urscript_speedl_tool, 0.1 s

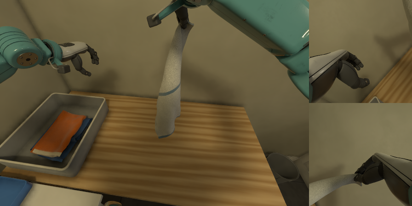R 83 117 440, 27 82 50, -19 -47 86, 0, tips 16 38 125, 22 51 126, 5 50 126. L -239 276 459, 12 93 35, -30 37 -88, 40, tips 15 -19 124, 21 -74 125, 4 -75 125. Base. Head 6 46. Camera 768, 0 72 70, 100 0 0

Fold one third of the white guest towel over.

speedl(in_tool([0.000, 0.000, 0.000, 0.00, 0.00, 0.00]), a=5) # right
rq_move(255) # right
set_thumb([0.000, 0.000, 0.000]) # right
set_index([0.000, 0.000, 0.000]) # right
set_middle([0.000, 0.000, 0.000]) # right
speedl(in_tool([0.000, 0.000, 0.000, 0.00, 0.00, 0.00]), a=5) # left
rq_move(149) # left
set_thumb([0.000, 0.000, 0.000]) # left
set_index([0.000, 0.000, 0.000]) # left
set_middle([0.000, 0.000, 0.000]) # left
set_base([0.000, 0.000, 0.00])
set_head([0.00, 0.00])
